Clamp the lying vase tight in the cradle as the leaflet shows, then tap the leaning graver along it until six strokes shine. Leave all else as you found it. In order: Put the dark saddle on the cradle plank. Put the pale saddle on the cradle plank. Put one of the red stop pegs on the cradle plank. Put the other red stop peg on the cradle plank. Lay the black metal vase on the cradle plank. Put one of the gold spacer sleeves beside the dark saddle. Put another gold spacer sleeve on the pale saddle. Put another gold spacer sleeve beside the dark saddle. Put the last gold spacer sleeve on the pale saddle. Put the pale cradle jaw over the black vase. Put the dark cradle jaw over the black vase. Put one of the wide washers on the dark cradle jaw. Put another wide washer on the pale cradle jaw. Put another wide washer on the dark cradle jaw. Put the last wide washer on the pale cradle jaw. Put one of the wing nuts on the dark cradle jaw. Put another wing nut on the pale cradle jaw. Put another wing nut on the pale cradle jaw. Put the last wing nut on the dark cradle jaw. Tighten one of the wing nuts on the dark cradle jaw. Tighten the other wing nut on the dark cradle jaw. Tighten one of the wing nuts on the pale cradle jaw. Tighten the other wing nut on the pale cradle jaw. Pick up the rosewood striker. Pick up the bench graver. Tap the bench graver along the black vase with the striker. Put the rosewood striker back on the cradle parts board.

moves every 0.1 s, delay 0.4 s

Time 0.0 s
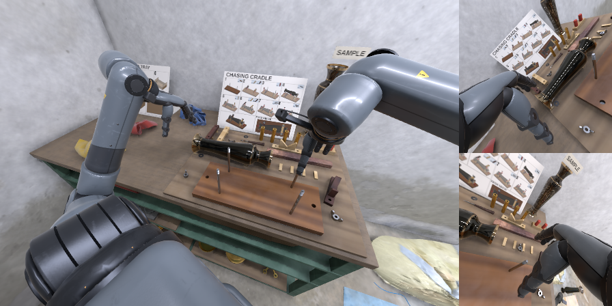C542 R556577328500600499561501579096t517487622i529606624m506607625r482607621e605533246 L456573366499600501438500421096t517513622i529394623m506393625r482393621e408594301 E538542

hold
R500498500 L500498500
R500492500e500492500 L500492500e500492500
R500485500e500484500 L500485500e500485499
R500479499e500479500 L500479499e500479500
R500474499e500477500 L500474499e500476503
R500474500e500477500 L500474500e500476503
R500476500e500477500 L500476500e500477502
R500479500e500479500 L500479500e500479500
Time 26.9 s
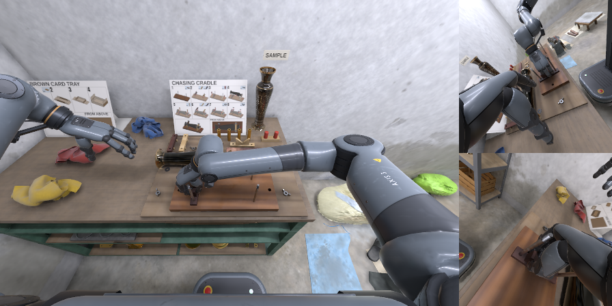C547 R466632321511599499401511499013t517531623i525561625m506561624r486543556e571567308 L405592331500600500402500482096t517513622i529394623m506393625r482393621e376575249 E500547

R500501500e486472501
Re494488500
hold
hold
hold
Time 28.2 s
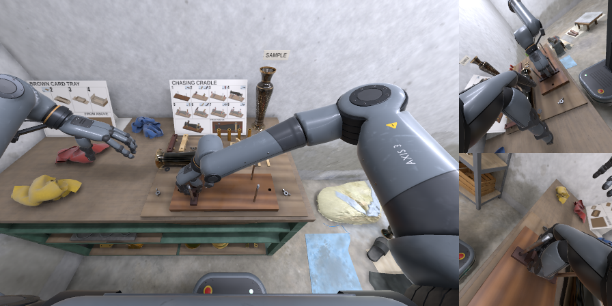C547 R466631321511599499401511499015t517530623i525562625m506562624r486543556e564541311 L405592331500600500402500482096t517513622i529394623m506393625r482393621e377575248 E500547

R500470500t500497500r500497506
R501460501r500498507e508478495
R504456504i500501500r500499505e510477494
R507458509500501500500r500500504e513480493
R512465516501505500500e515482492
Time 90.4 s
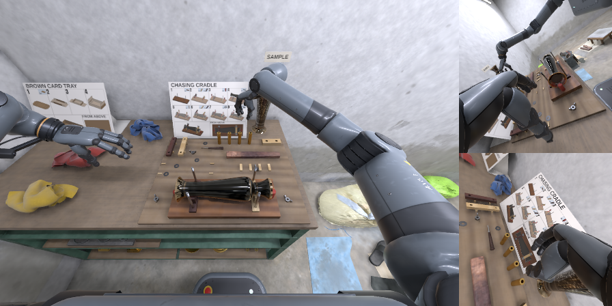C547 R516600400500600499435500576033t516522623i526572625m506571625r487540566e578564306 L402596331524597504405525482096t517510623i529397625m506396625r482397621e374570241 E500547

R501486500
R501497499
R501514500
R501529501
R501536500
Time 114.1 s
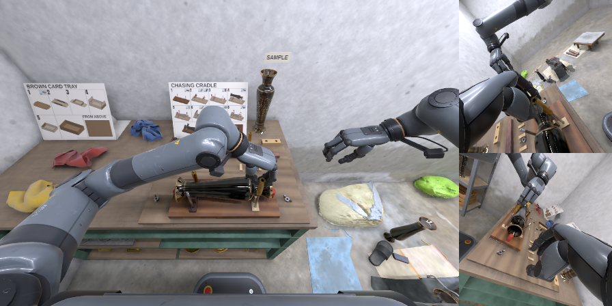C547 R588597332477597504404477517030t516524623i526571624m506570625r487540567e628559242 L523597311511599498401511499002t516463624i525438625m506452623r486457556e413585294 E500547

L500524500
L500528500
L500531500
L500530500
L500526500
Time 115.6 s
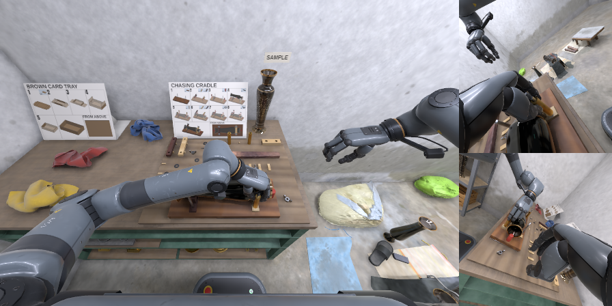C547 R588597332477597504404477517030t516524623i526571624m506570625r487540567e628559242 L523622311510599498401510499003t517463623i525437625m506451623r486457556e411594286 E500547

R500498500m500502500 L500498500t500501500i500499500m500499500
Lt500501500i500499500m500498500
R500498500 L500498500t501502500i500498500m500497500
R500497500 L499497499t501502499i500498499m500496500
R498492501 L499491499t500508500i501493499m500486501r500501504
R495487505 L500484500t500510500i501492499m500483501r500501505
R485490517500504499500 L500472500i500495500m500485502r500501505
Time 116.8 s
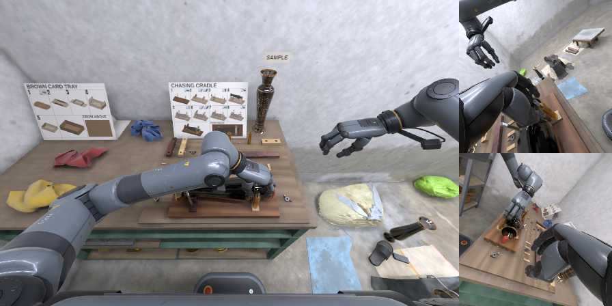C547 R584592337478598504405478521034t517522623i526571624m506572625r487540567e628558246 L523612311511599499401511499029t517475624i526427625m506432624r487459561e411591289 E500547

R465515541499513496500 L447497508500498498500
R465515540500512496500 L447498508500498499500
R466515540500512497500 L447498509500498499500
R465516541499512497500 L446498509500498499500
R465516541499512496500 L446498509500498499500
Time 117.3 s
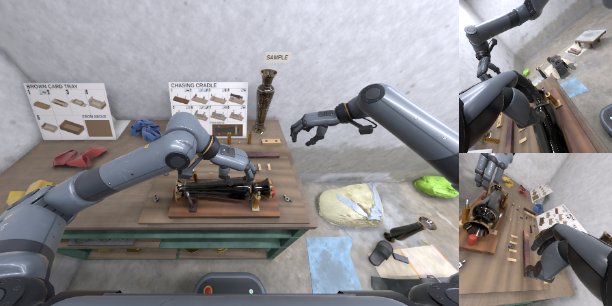C547 R566599358486599503410486541034t517522623i526571624m506572625r487540567e622565263 L504601314513599500401513496030t517476623i526429625m506430624r487460566e398584283 E500547

R465515541499512496500 L446498510499498498500
R465515541500512496500 L446498510499498498500
R466515539500512496500e463501532 L446498510500498499500
R471513534500511497500 L447498509500498499500
R477511528500509497500 L446498509500498499500
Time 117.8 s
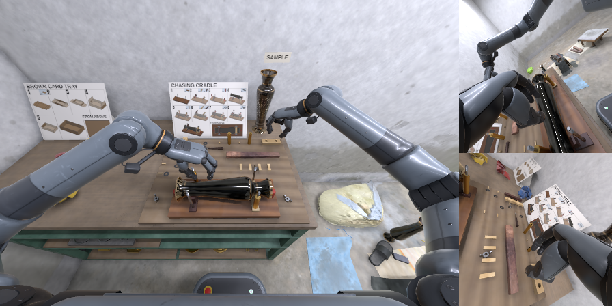C547 R548607379493600502420493560034t517522623i526571624m506572625r487540567e609571283 L475599319516599501402516492030t517476624i526429625m506430624r487460566e382578262 E500547

R483508520500506498500 L446498510500498499500
R488505513500504499500 L446498510500498498500
R493504508 L446498509500498498500
R496503505501502499500 L446497509500498499500e498497493
R498501503 L447498510500498499500e498495498
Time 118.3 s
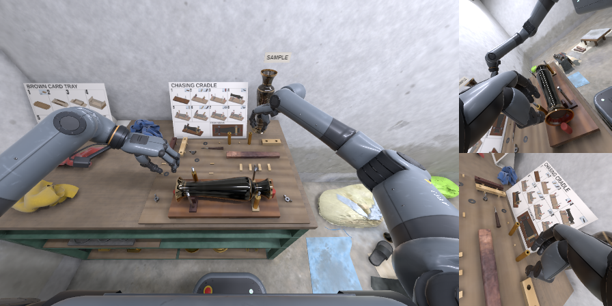C547 R533614397499600500432500574034t517522623i526571624m506572625r487540567e590572299 L446598323519598502403519488030t517476624i526429625m506430624r487460566e376574246 E500547

L448498510500498499500e499496501
R500500500 L457498508500498499500e500498504
L466499506500498499500e499496504
L477500504e500499503
L485499502e500499503
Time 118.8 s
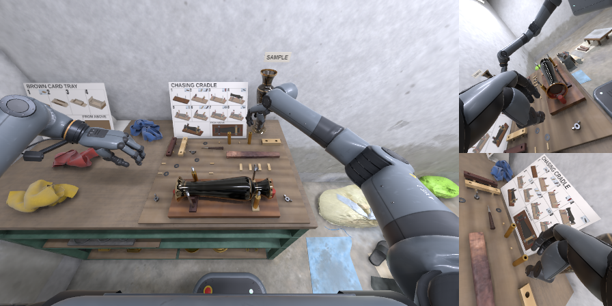C547 R530615401501600500435500576034t517522623i526571624m506572625r487540567e584571302 L418596328523597504404523485030t517476624i526429625m506430624r487460566e375574241 E500547

L490500502
L492500502
L496500501
hold
hold
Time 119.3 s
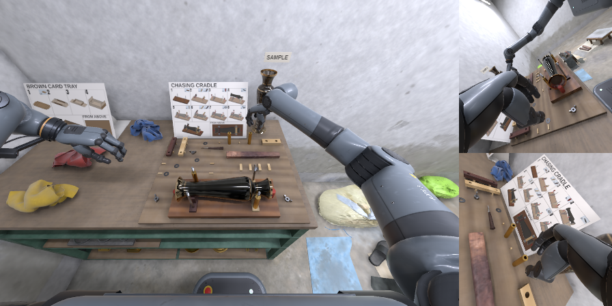C547 R530615401501600501435500576034t517522623i526571624m506572625r487540567e584571302 L404596331524597504405524483030t517476624i526429625m506430624r487460566e375573242 E500547

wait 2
R498506502499500501500
R495514503
R494522504
R494526504
R497523502
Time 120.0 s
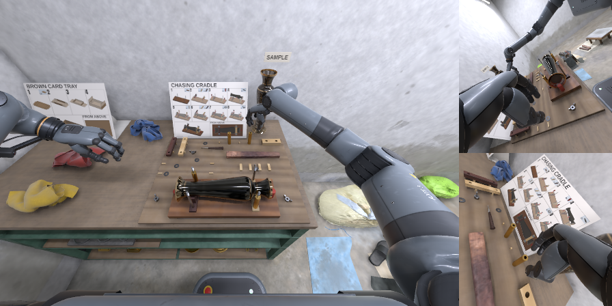C547 R530615401501600501435500576034t517522623i526571624m506572625r487540567e584571302 L402596331524597504404524483030t517476624i526429625m506430624r487460566e375573243 E500547

R498517500
R500511500
R500507500
hold
R500501500
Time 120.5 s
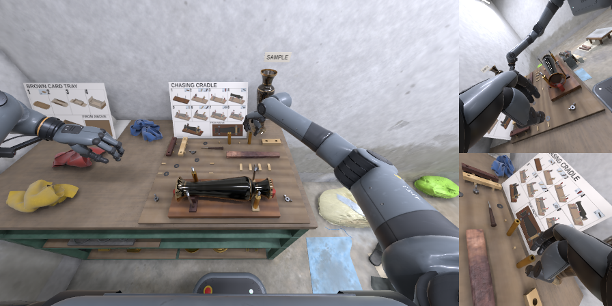C547 R527626402500600499435500576034t517522623i526571624m506572625r487540567e579575303 L402596331524597504404524483030t517476624i526429625m506430624r487460566e375573243 E500547

hold
hold
Rt500502500i500498500m500497500
Rt500504500i500496500m500495500
Rm500495500
Rt500504500i500496500m500495500
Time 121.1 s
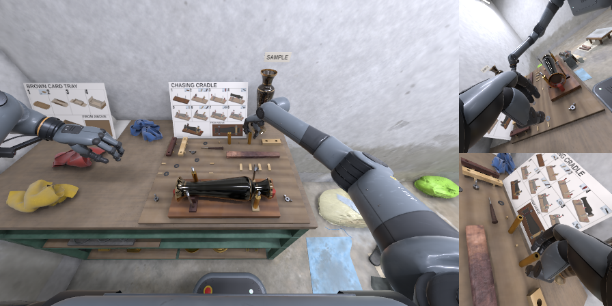C547 R527629402500600500435500576034t517522623i526571624m506572625r487540567e578576303 L402596331524597504404524483030t517476624i526429625m506430624r487460566e375573243 E500547

Rt500503500i500496500m500495500
Rt500503500i500496500m500495500
Rt500503500i500496500m500495500
Rt500503500i500496500m500495500
Rt500503500i500496500m500495500
Rt499503500i500496500m500494500
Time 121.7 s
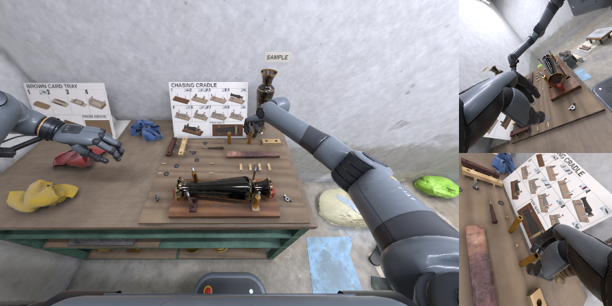C547 R527629402500600500435500576023t517526623i525566624m506565625r487540567e578576303 L402596331524597504404524483030t517476624i526429625m506430624r487460566e375573243 E500547

Rt499504500i500496500m500494499
Rt500499500i500495500m500499499
Rt501506498i500497499m500497498r500500499
Rt502514496i500495498m500494497r500500497
Rt502518495i500494497m500493497
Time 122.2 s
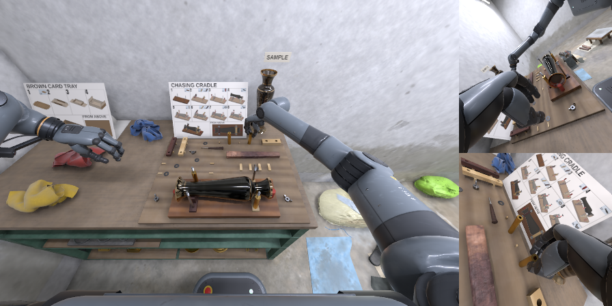C547 R527629402500600500435500576013t517530623i525560625m506558625r487540567e578576303 L402596331524597504404524483030t517476624i526429625m506430624r487460566e375573243 E500547

Rt501513497i500495498m500495498r500500497
Ri499493498m500494498r500500497
Rr500500497
Ri499492497r500500497
R500498500
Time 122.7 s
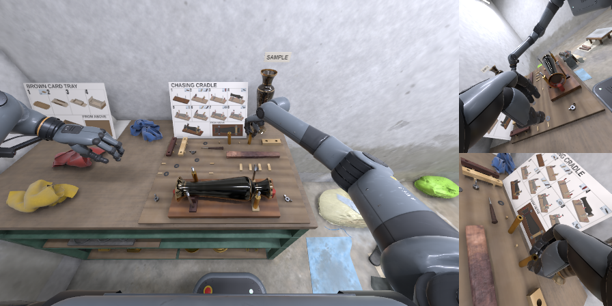C547 R527629402500600500435500576009t517532623i525559625m506555624r487540565e578576303 L402596331524597504404524483030t517476624i526429625m506430624r487460566e375573243 E500547

R500491500t501512496r500501497
R500481499
R498471496
R495467491t501513496m500494497r500501499e512488500
R488470481500497500500t502515495i499492497m500493496r500501499e517491495
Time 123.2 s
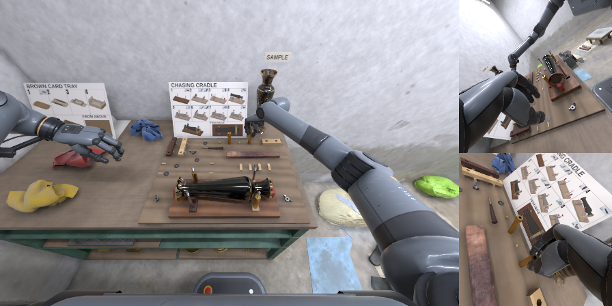C547 R527629402500600500435500576009t517532623i525559624m506555625r487540560e578576303 L402596331524597504404524483030t517476624i526429625m506430624r487460566e375573243 E500547

R481475469500493501500t502517494i499491497m500492496r500501499e519497492
R475480461500492501500t502518494i499490497r500501499e519501490
R473483457500492500500
R472484456499491500500t502517494
R472483455499491501500
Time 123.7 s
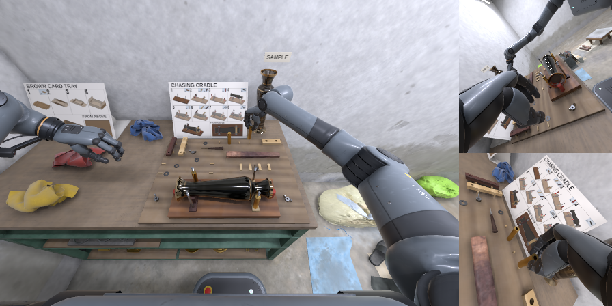C547 R526617400500600500435500576008t517533623i525559624m506555625r487541558e584572302 L402596331524597504404524483030t517476624i526429625m506430624r487460566e375573243 E500547

R472483455500492501500
R472484455500492501500
R472484455499491500500
R472484456499491500500
R471483456500492501500
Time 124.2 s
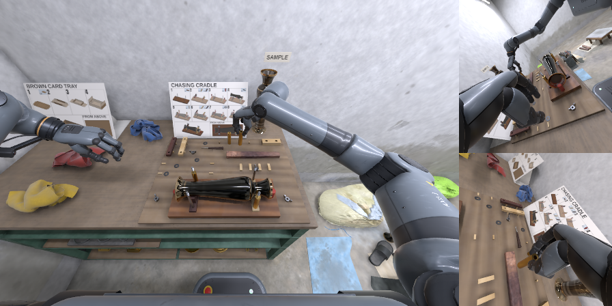C547 R511606376499600501423499564007t517533623i525559625m506555625r486543556e592573297 L402596331524597504404524483030t517476624i526429625m506430624r487460566e375573243 E500547

R472483457500492501500e497497503
R472483456500492501500e495495505
R472484455500492500500
R472484455499491500500
R472483456499491501500
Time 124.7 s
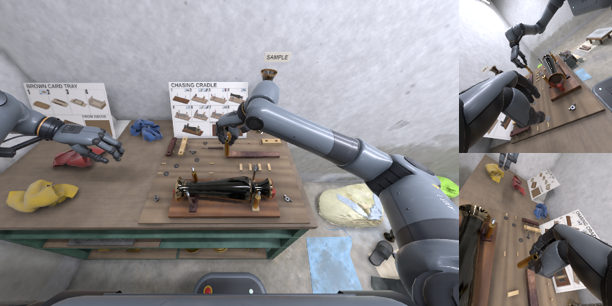C547 R496597352498600501415498552007t517533623i525559625m506555625r486543556e593573297 L402596331524597504404524483030t517476624i526429625m506430624r487460566e375573243 E500547

R472483456500492501500
R473484457500492501500
R474488458500492500500
R476494462500492500500
R484505474
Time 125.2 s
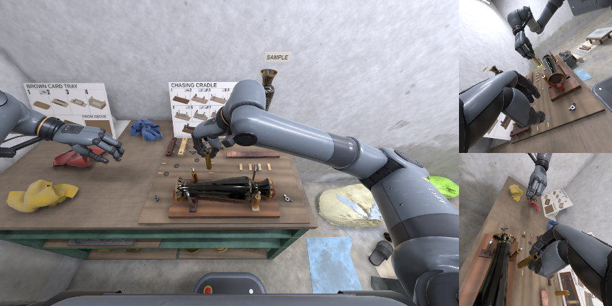C547 R481589328497600501408497538007t517533623i525559625m506555625r486543556e588571300 L402596331524597504404524483030t517476624i526429625m506430624r487460566e375573243 E500547

R492513487500498501500
R498513496
R501509499
R501504500
hold
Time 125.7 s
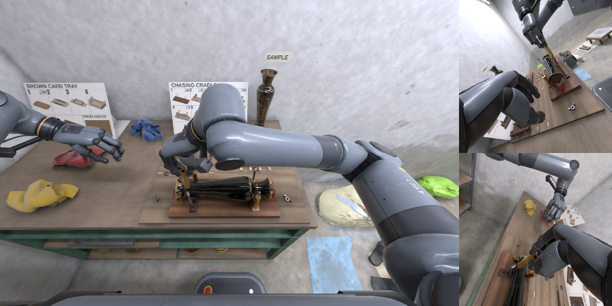C547 R469585308497600501403497526007t517533623i525559625m506555625r486543556e579570305 L402596331524597504404524483030t517476624i526429625m506430624r487460566e375573243 E500547

hold
hold
hold
R499501500500500499500
R497502501501500498500
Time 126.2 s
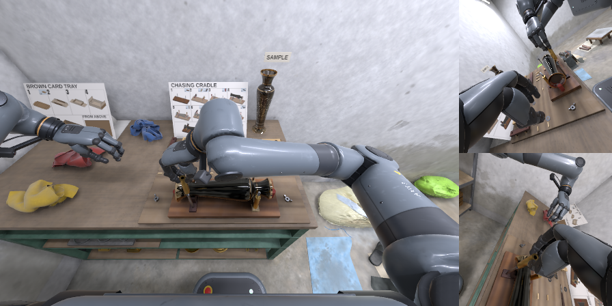C547 R468589307496600501403496525007t517533623i525559625m506555625r486543556e579572304 L402596331524597504404524483030t517476624i526429625m506430624r487460566e375573243 E500547

R497503501502500498500
R498504500i499489495
R499504500
R500505500
R500505500
R500505500
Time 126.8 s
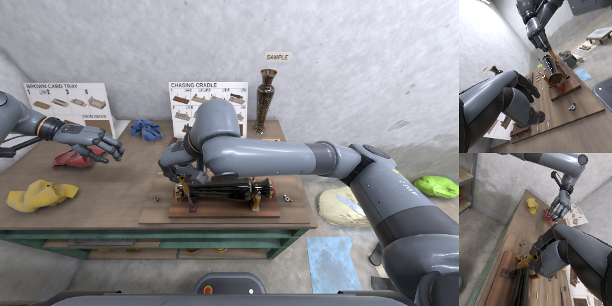C547 R467590308498600502403497525007t517533623i525559625m506555625r486543556e578572305 L402596331524597504404524483030t517476624i526429625m506430624r487460566e375573243 E500547

R500504500
R500499500
hold
R500500500
hold
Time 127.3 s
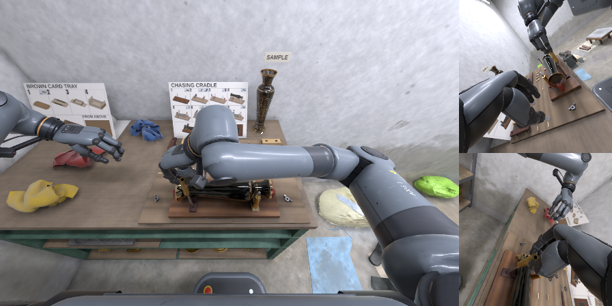C547 R467592308498600503403497525007t517533623i525559624m506555624r486543556e577573304 L402596331524597504404524483030t517476624i526429625m506430624r487460566e375573243 E500547

hold
hold
R500496500
R500493500
R500492500
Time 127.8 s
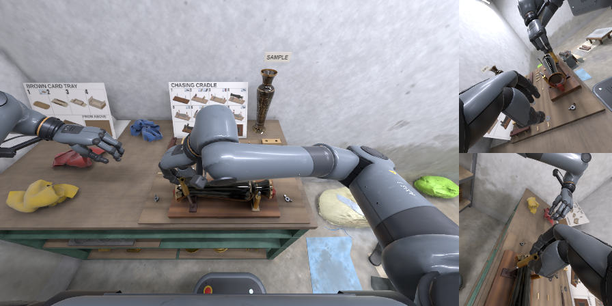C547 R467592308498600503403498525007t517533623i525559624m506555624r486543556e577573304 L402596331524597504404524483030t517476624i526429625m506430624r487460566e375573243 E500547

R500494500
R500496500
hold
Rt503517495
hold
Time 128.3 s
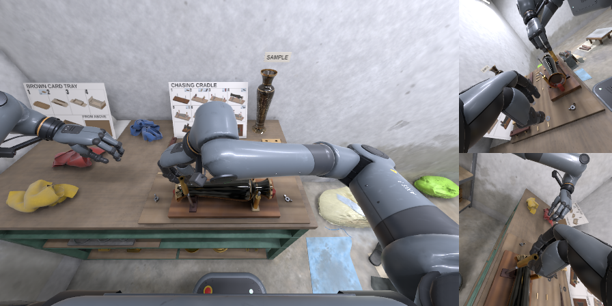C547 R467590308498600503403497525007t517533623i525559624m506555624r486543556e577572305 L402596331524597504404524483030t517476624i526429625m506430624r487460566e375573243 E500547

hold
R501500499501500499500
R500502499501500498500
R500503499501500497500
R500503500501500498500
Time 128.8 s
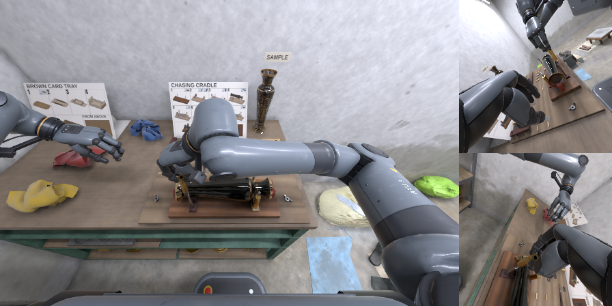C547 R467589308498600503403498525008t517533623i525559624m506555624r486543556e577571305 L402596331524597504404524483030t517476624i526429625m506430624r487460566e375573243 E500547

R500503500501500499500
R500504500
R500505500
R500505500
R500504499
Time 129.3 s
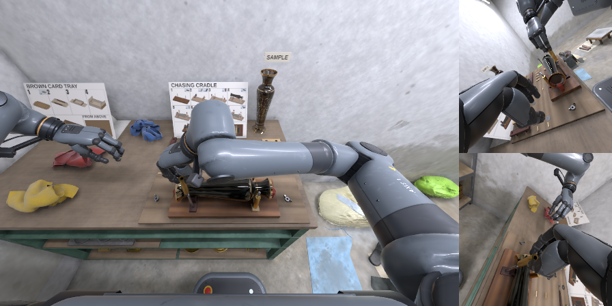C547 R467590307501600504403500525008t517533623i525559624m506555624r486543556e576571306 L402596331524597504404524483030t517476624i526429625m506430624r487460566e375573243 E500547

R501504499
R501504500
hold
R500500500
hold
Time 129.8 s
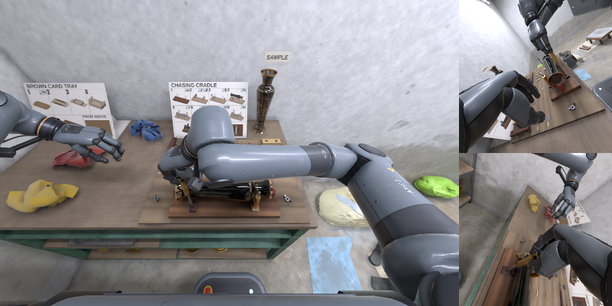C547 R467593307502600505403500525008t517533623i525559624m506555624r486543556e576572305 L402596331524597504404524483030t517476624i526429625m506430624r487460566e375573243 E500547

hold
R500507500
R500515500
R501524500
R501529500
R500532500
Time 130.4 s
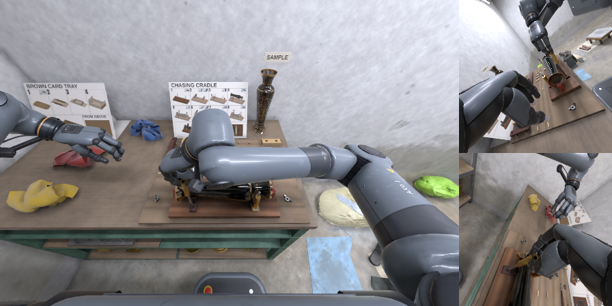C547 R467594307502600505403500525008t517533623i525559624m506555624r486543556e576572305 L402596331524597504404524483030t517476624i526429625m506430624r487460566e375573243 E500547

R501532499
R501527499
R502522498
R501516498
R501512498
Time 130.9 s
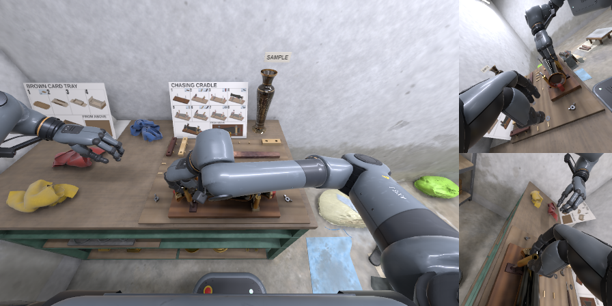C547 R467607308502600505403500525007t517533623i525559624m506555625r486543556e578578302 L402596331524597504404524483030t517476624i526429625m506430624r487460566e375573243 E500547

R501508498
R501506499
hold
hold
hold
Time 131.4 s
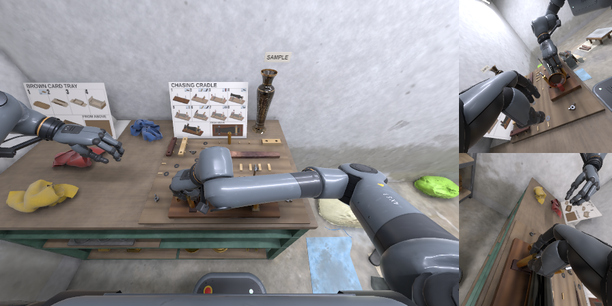C547 R467617308502600505403500525007t517534623i525560624m506556625r486543556e579583299 L402596331524597504404524483030t517476624i526429625m506430624r487460566e375573243 E500547

Rt501508497i500494498m500496498 Lt500502500i500499500m500498500
Rt500501500i500499500m500499500 L501498500
R501499498t500499500i500501500m500501500
R501498499t500498500i500501500m500501500 L500498499
R501498499t500498500i500502500m500502500 L500498499
R501497499t500497500i500502500m500502499 L500497499
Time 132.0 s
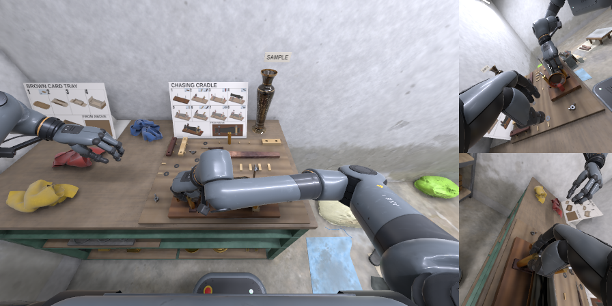C547 R467619308502600505403500525008t517534623i525560624m506556625r486543556e579584299 L402596331524597504404524483031t517477624i526429625m506429624r487460566e375573243 E500547

R501491499t500492500i501509499m500512498r500499504 L502492501
R500482499i501510499m500514498r500499505 L506487503
R500470500i501506500r500499505 L517489512499497501500
R503461501i500501500m500503500r500499505 L530496522499493502500
R514463508500499502500i500499501m500498501r500499505 L538504528499491503500
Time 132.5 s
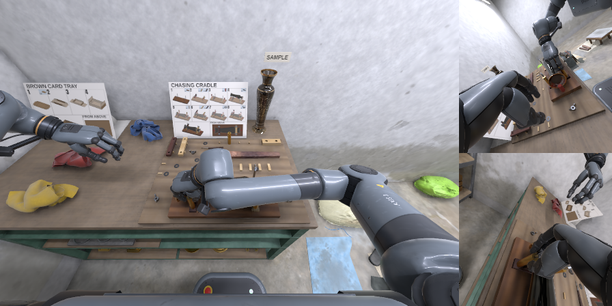C547 R467618308502600505403500525014t517531623i525563625m506560626r486543556e579584299 L402595331524597504404524483033t517478624i526429625m506428624r487460566e375572243 E500547

R526471515500498504500r500499504 L542510530498491503500
R539483522500498505500 L543512531499491502500
R546493525500498506500i500499500r500500501 L543512531499491502500
R550498524500498507500 L543512531499491502500
R551499520500498506500 L542512531499491503500
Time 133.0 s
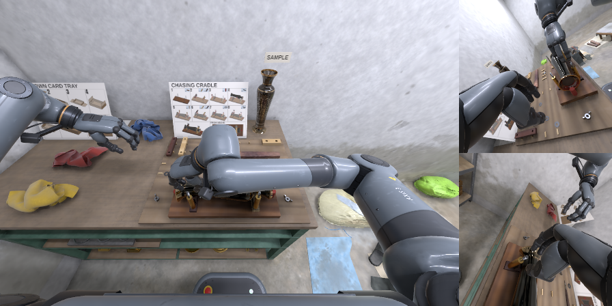C547 R471602310500600505403498524031t517524623i526571625m506571624r487541565e581577302 L416592341520598504406520473033t517478624i526429625m506428624r487460566e376571249 E500547

R552499515500498504500 L542513531500491503500
R553499511500499502500 L542513531500490502500
R555499508500499501500 L542513532499490502500
R555499506500499501500e530475459 L542513531499491503500
R554499505499499502500e525474459 L542513531499491503500
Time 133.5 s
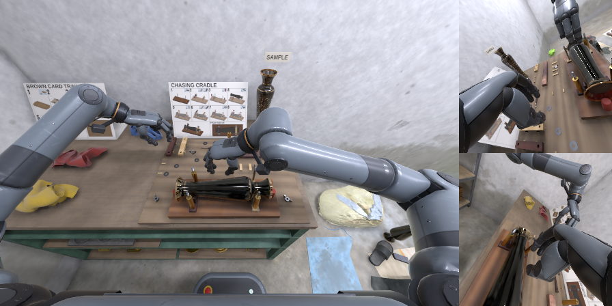C547 R495598321488599505403487521030t517524623i526570625m506570625r487540566e605574287 L437599357514599503410514458033t517478624i526429625m506428624r487460566e381574264 E500547

R554499505 L542513531500491502500
R555499505499499501500 L543513532500491502500
R555499505499499502500 L542514531499491503500
R555498506499499502500 L543514532499490503500
R556499506 L543514532499490503500
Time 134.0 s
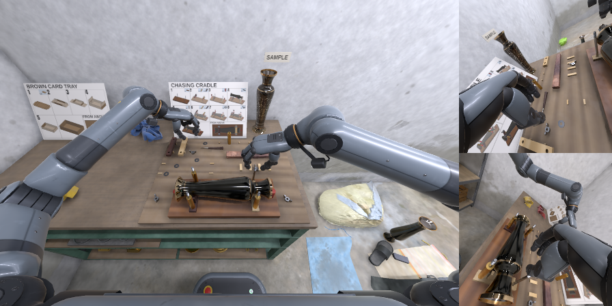C547 R524598325484599505403483519030t517524623i526570625m506570625r487540566e622563265 L459606374509600502418509444033t517478624i526429625m506428624r487460566e393578282 E500547

R555499505499499501500e503487481 L542513530499491503500
R555499505499499502500e502490484 L540513529500492502500e546495522
R555499505499499502500 L534511524500493502500
R554499505499499502500 L527510518500494502500
R548499504 L518505514501496501500
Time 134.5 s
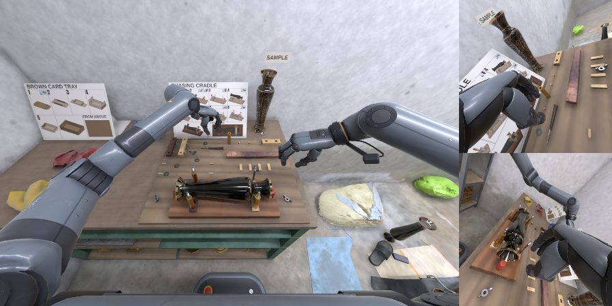C547 R553597329481598505404480518030t517524623i526570625m506570625r487540566e628552248 L481613391504600500428503431033t517478624i526429625m506428624r487460566e414579298 E500547

R539500502499500501500e500503497 L512505508500498501500
R527500502 L507503506500498501500
R518500502 L505502504
R512501501 L503501502
R508500500
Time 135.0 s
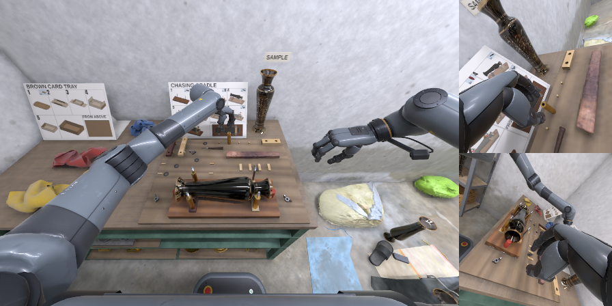C547 R580596331477597505404476516030t517524623i526570625m506570625r487540566e628551242 L495618401500600500435500424033t517478624i526429625m506428624r487460566e433575306 E500547

R504500500
R501500500500500500500
hold
hold
hold
